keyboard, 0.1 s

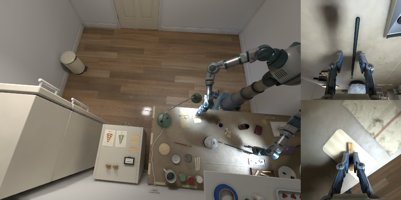R 468 1394 309, -23 94 -27, -77 0 64, 9. L 896 1398 -30, -33 93 13, -34 1 -94, 40. Base. Camera 2181, -2 95 33, 100 2 0

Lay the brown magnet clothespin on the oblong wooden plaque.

R> z22
